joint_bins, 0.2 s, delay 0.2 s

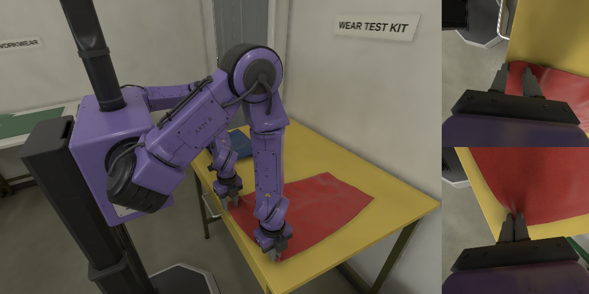R joints 133 3 -8 131 -52 6 130, 363 -294 854, 10 0 -99, 99 2 10, 7. L joints 87 7 67 106 -78 -82 41, 328 -57 856, 2 0 -100, 100 9 2, 33. Torso joints 803. Base. Camera 97 -627 1502, 30 79 -53, 91 -40 -8

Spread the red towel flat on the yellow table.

128 128 128 128 128 128 128 22 128 127 128 125 131 127 126 57 128 128 128 128
